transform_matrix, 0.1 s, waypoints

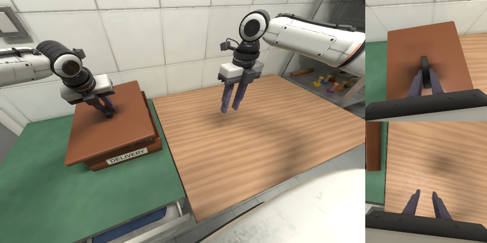R 440 -370 180, 0 0 -100, -5 -100 0, 41. L 657 55 161, 45 -9 -89, -5 -100 8, 22. Base. Head -25 44. Camera 146 -35 502, 65 -30 -70, -42 -91 0
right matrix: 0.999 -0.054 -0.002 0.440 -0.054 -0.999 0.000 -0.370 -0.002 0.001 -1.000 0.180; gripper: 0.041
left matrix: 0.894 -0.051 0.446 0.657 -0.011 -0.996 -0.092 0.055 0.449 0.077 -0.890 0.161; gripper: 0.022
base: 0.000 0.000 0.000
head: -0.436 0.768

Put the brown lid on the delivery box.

right matrix: 0.999 -0.054 0.005 0.439 -0.054 -0.999 0.002 -0.370 0.005 -0.003 -1.000 0.181
left matrix: 0.891 -0.056 0.450 0.659 -0.016 -0.996 -0.093 0.050 0.453 0.075 -0.888 0.163; gripper: 0.014
head: -0.431 0.768
